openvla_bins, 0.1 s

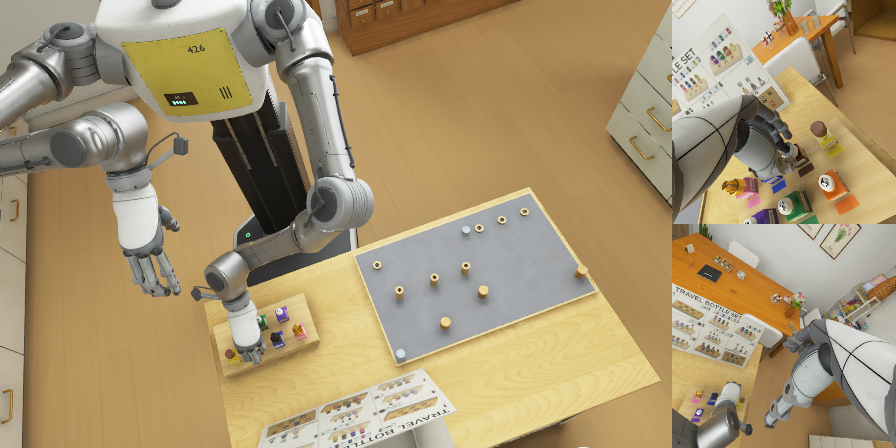R -280 56 833, 13 50 86, 5 86 -50, 104, tips 9 -10 133, 25 112 135, 7 113 135, -11 113 131. L -211 307 1211, 11 50 86, -29 -81 51, 29, tips 15 -28 134, 26 -73 136, 7 -73 135, -11 -43 71. Base. Camera 1253, -13 -50 -86

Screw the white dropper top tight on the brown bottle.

128 128 128 128 128 128 255 128 128 128 128 128 128 128 128 128 128 128 128 128 128 128 124 113 103 47 128 126 128 128 130 128 128 129 128 128 128 128 128 128 128
